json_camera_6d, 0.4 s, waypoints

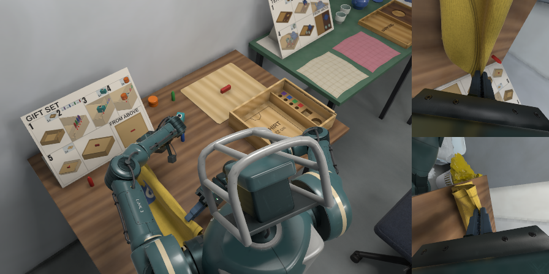R -52 262 1187, -69 72 -3, -33 -35 -87, 4. L -256 75 1339, -73 53 44, -56 -9 -82, 3. Base. Camera 1172, 1 -64 -76
{"right": {"position": [-0.052, 0.262, 1.187], "rotation": [0.640, 0.596, -0.484, -0.334, -0.352, -0.874], "gripper": 0.004}, "left": {"position": [-0.256, 0.075, 1.339], "rotation": [0.393, 0.846, -0.359, -0.561, -0.089, -0.823], "gripper": 0.003}, "base": [0.000, 0.000, 0.000]}

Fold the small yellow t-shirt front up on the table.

{"right": {"position": [-0.034, 0.261, 1.211], "rotation": [0.640, 0.595, -0.486, -0.312, -0.377, -0.872], "gripper": 0.004}, "left": {"position": [-0.238, 0.074, 1.360], "rotation": [0.372, 0.855, -0.363, -0.553, -0.110, -0.826], "gripper": 0.000}, "base": [0.000, 0.000, 0.000]}
